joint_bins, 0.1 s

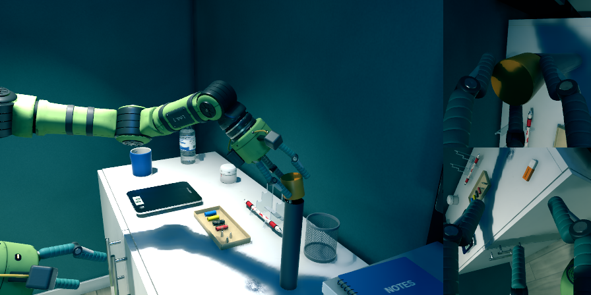R joints 83 55 -91 124 -113 30 49, 486 -26 992, 42 73 -53, 62 -66 -42, 69. L joints 73 39 -50 72 -136 75 2, 718 332 1035, 68 12 -72, -20 -92 -34, 50. Torso joints 698. Camera 818 -380 1355, -32 89 -33, 94 34 0

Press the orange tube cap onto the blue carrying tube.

128 128 128 128 128 128 128 172 127 128 128 128 128 127 128 101 128
